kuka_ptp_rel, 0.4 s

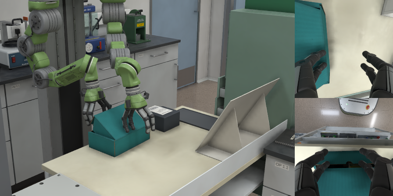R joints -11 -42 59 100 130 134 43, 385 -140 908, 20 3 -98, -14 99 0, 79, tips 18 -47 147, 18 48 147, -18 48 147, -18 -47 147. L joints -33 32 33 36 135 112 3, 612 -100 924, 22 3 -97, 97 14 22, 92, tips 18 55 146, 18 -54 147, -18 -54 147, -18 55 146. Torso joints 735. Base. Camera 1780 -1162 1607, -69 65 -33, 69 73 0

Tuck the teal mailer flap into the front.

R: PTP_REL {A1 0.15, A2 5.15, A3 -1.14, A4 -3.95, A5 0.53, A6 -1.12, A7 0.51}
R: GRIP(79.5)
R: SET_middle({middle_x 0.0, middle_y 0.1, middle_z -1.1})
L: PTP_REL {A1 -0.04, A2 -0.12, A3 0.12, A4 0.08, A5 -0.08, A6 0.10, A7 -0.02}
L: GRIP(105.2)
L: SET_index({index_x 0.0, index_y -1.1, index_z 0.0})
L: SET_middle({middle_x 0.0, middle_y -1.3, middle_z -0.1})
